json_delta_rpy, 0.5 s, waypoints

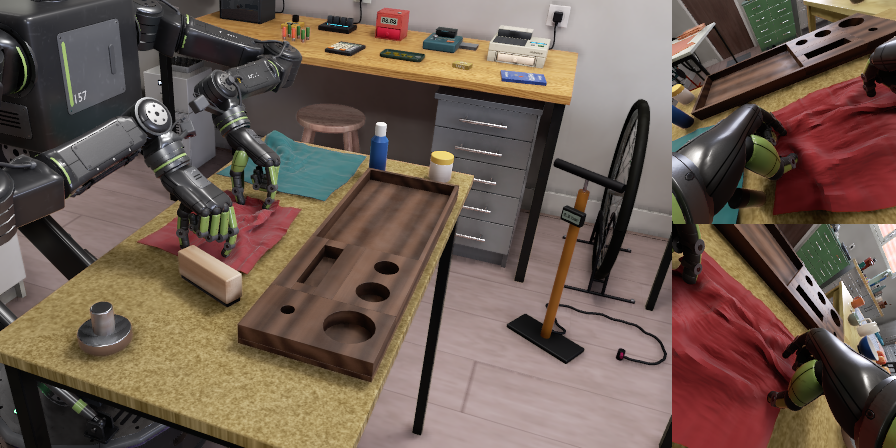R 415 -153 14, 2 -14 -99, 100 5 1, 40, tips 13 6 124, 15 80 125, 6 43 73, -10 41 63, -22 39 56. L 406 27 14, 4 -33 -94, -100 -6 -2, 19, tips 18 -26 123, 16 -76 125, 6 -43 74, -10 -41 65, -21 -39 59. Base. Camera 907 -944 574, -28 83 -48, 94 35 5

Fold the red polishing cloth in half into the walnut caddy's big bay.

{"right": {"position": {"x": 4.3, "y": -0.7, "z": -4.8}, "rotation": {"roll": -0.1, "pitch": -0.1, "yaw": -0.1}, "grip": 0.21, "thumb": {"thumb_x": 2.6, "thumb_y": 20.4, "thumb_z": -1.5}, "index": {"index_x": 0.7, "index_y": -12.0, "index_z": -1.4}, "middle": {"middle_x": 0.0, "middle_y": 0.1, "middle_z": -1.1}, "ring": {"ring_x": 0.0, "ring_y": -0.2, "ring_z": 0.9}, "little": {"little_x": 0.5, "little_y": 0.0, "little_z": 1.3}}, "left": {"position": {"x": 1.5, "y": 0.2, "z": -4.2}, "rotation": {"roll": 0.2, "pitch": 0.3, "yaw": -0.1}, "grip": 0.52, "thumb": {"thumb_x": -4.7, "thumb_y": 22.7, "thumb_z": -0.4}, "index": {"index_x": -1.4, "index_y": -7.1, "index_z": -0.3}, "middle": {"middle_x": 0.0, "middle_y": -0.1, "middle_z": 0.3}, "ring": {"ring_x": 0.0, "ring_y": -0.2, "ring_z": 0.2}, "little": {"little_x": 0.2, "little_y": 0.0, "little_z": 0.4}}, "base": {"forward": -0.1, "left": 0.0, "turn_left": 0.0}}
